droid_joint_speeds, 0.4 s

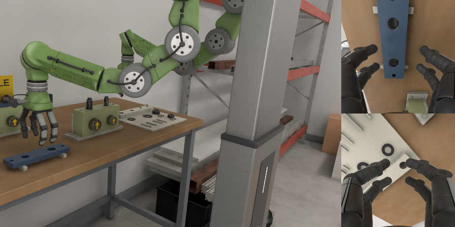R joints -8 20 22 69 123 144 83, 569 -127 125, -1 0 -100, 66 75 0, 25, tips 19 -21 146, 18 20 146, -18 20 147, -18 -20 147. L joints 31 -6 41 69 132 131 -79, 437 414 68, 0 0 -100, 100 0 0, 70, tips 18 44 147, 18 -42 147, -18 -42 147, -18 43 147. Torso joints 837. Base. Camera -428 957 426, 54 -80 -25, -81 -58 9

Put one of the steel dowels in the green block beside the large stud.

[0.48, 0.33, -0.28, -0.45, 0.49, -0.70, -1.10, 0.80, 0.000, 0.000, 0.000, 0.000, 0.000, 0.000, 0.000, 0.000, 0.000, 0.000, -0.003, 0.000, 0.00, 0.00, 0.00, 0.00, 0.00, 0.00, 0.00, 0.44, 0.000, 0.000, 0.000, 0.000, 0.000, 0.000, 0.000, 0.000, 0.000, 0.000, 0.000, 0.000, 0.000, 0.000, 0.000, 0.000]
